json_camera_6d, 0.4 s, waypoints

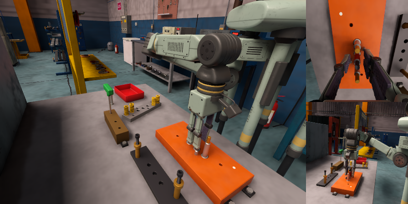R 137 104 440, -3 89 45, -87 19 -45, 32. Base. Camera 364, 3 -89 -45
{"arm": {"position": [0.137, 0.104, 0.440], "rotation": [0.493, 0.402, -0.772, -0.869, 0.195, -0.454], "gripper": 0.032}, "base": [0.000, 0.000, 0.000]}

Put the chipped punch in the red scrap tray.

{"arm": {"position": [0.137, 0.108, 0.442], "rotation": [0.493, 0.402, -0.772, -0.869, 0.195, -0.454], "gripper": 0.032}, "base": [0.000, 0.000, 0.000]}
